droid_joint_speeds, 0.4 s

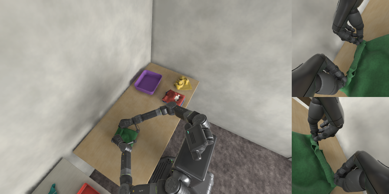R joints 54 26 -74 74 31 -26 18, 615 -56 57, 39 5 -92, 67 67 32, 0, tips 15 39 125, 21 50 126, 4 53 126, -12 47 121, -27 49 109. L joints 52 28 -77 85 6 -43 49, 585 70 55, 39 6 -92, -82 48 -32, 0, tips 14 -44 124, 22 -48 125, 4 -52 125, -13 -48 121, -28 -49 109. Torso joints 347. Base. Camera 109 382 1383, 30 -52 -80, -87 -49 0

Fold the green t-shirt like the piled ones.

[-0.01, -0.04, 0.01, -0.07, -0.03, 0.04, 0.00, 1.00, 0.000, 0.000, 0.000, 0.000, 0.000, 0.000, 0.000, 0.000, 0.000, 0.000, 0.000, 0.000, 0.000, 0.000, 0.000, 0.00, -0.02, 0.00, -0.07, -0.01, 0.05, -0.01, 1.00, 0.000, 0.000, 0.000, 0.000, 0.000, 0.000, 0.000, 0.000, 0.000, 0.000, 0.000, 0.000, 0.000, 0.000, 0.000, -0.001, 0.000, 0.000, 0.000]
